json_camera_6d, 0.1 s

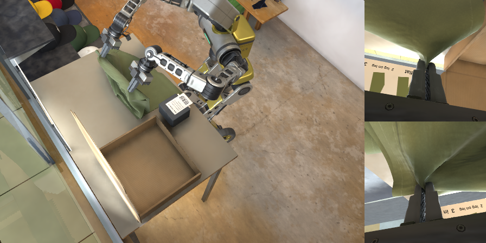R -411 -351 1625, -54 68 50, 58 73 -36, 4. L -234 -150 1427, -54 67 50, 58 73 -36, 3. Base. Camera 1403, 5 -47 -88
{"right": {"position": [-0.411, -0.351, 1.625], "rotation": [0.605, -0.096, 0.790, 0.585, 0.727, -0.360], "gripper": 0.004}, "left": {"position": [-0.234, -0.150, 1.427], "rotation": [0.608, -0.096, 0.788, 0.580, 0.732, -0.358], "gripper": 0.003}, "base": [0.000, 0.000, 0.000]}

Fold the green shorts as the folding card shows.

{"right": {"position": [-0.411, -0.351, 1.626], "rotation": [0.605, -0.097, 0.790, 0.585, 0.728, -0.359], "gripper": 0.005}, "left": {"position": [-0.233, -0.149, 1.429], "rotation": [0.609, -0.096, 0.788, 0.579, 0.732, -0.358], "gripper": 0.001}, "base": [0.000, 0.000, 0.000]}
